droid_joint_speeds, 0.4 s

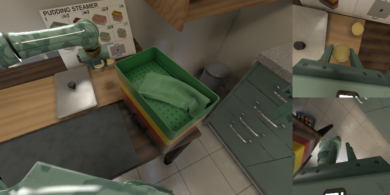R joints 110 73 -96 125 132 -112 90, 397 -320 985, -1 0 -100, -1 -100 0, 28. L joints 88 50 -89 89 90 -91 103, 596 343 874, 28 19 -94, 54 -84 -1, 49. Torso joints 283. Base. Head 12 55. Camera 159 15 1308, 56 12 -82, 21 -98 0

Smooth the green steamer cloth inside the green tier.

[0.00, 0.00, 0.00, 0.00, 0.00, 0.00, 0.00, 0.74, -0.24, -0.09, -0.02, -0.20, -0.26, 0.31, -0.11, 0.63, 0.000, 0.000, 0.000, 0.000, 0.00, 0.00]
